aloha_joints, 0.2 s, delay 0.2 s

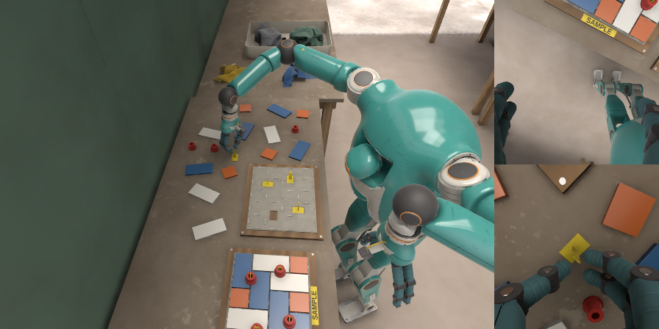R joints 80 82 -79 91 100 -72 -2, 483 -391 58, 3 8 -100, 89 45 6, 12, tips 0 -15 144, 12 15 146, -12 14 146. L joints 83 101 -43 121 -62 105 -43, 322 346 285, 0 0 -100, 0 -100 0, 126, tips 0 75 145, 12 -74 147, -12 -74 147. Torso joints 475. Base. Camera 677 599 995, -17 -67 -72, -95 29 -5
[1.454, 1.767, -0.753, 2.112, -1.082, 1.828, -0.744, 1.00, 0.000, 0.075, 0.145, 0.012, -0.074, 0.147, -0.012, -0.074, 0.147, 1.394, 1.436, -1.373, 1.597, 1.752, -1.253, -0.033, 0.10, 0.000, -0.015, 0.144, 0.012, 0.015, 0.146, -0.012, 0.014, 0.146, 0.475, 0.000, 0.000, 0.000]

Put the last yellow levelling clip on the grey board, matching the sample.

[1.454, 1.767, -0.753, 2.112, -1.082, 1.828, -0.744, 1.00, 0.000, 0.075, 0.145, 0.012, -0.074, 0.147, -0.012, -0.074, 0.147, 1.367, 1.422, -1.378, 1.589, 1.738, -1.224, -0.034, 0.09, 0.000, -0.015, 0.146, 0.012, 0.014, 0.147, -0.012, 0.014, 0.147, 0.475, 0.000, 0.000, 0.000]
